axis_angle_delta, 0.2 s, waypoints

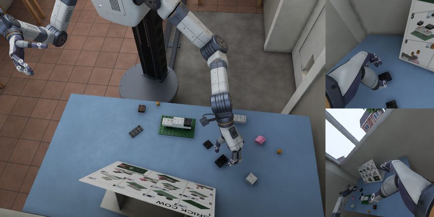R 538 -48 341, -19 96 -19, 98 19 -3, 96, tips 15 -12 123, 21 106 124, 4 106 125, -13 107 122, -28 104 102. L 482 723 65, 35 -6 -94, -38 -92 -8, 54, tips 15 -13 125, 24 -81 125, 6 -81 125, -10 -40 66, -22 -40 59. Base. Camera 838 742 1002, -40 -31 -86, -48 87 -9

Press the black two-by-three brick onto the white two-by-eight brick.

right position: 0.0 0.0 0.0
left position: 0.0 0.0 -0.6; rotation: 0.75 0.27 -0.60 0.3; gripper: 5.2; thumb: 0.0 -0.2 0.0; index: 0.0 0.2 0.0; middle: 0.0 0.2 0.0; little: 0.1 0.0 -0.1
base: -0.1 0.0 0.0
